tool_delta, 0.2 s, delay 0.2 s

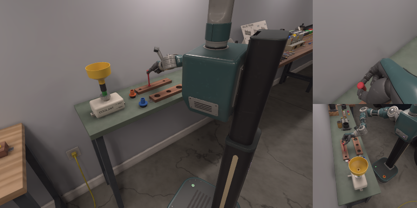R -73 436 1094, -78 59 23, 29 1 96, 4, tips 15 32 124, 16 59 125, 7 43 72, -10 40 64, -21 39 57. Base. Camera 1389, -3 54 84, 100 6 0

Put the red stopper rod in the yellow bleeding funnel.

R513500491500500500496t501513496i502488496m500500495r500500495l501501497 B500500500
